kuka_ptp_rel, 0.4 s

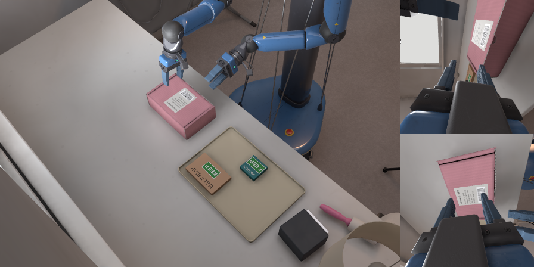R joints -14 23 88 -2 -101 105, 591 -96 177, 17 0 -99, -98 2 -17, 60. L joints -48 -11 94 -76 -47 -5, 482 5 141, 97 -2 -26, -26 1 -97, 50. Torso joints 754. Base. Camera 1180 855 1455, -32 -45 -84, -74 67 -8

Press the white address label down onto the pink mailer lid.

END
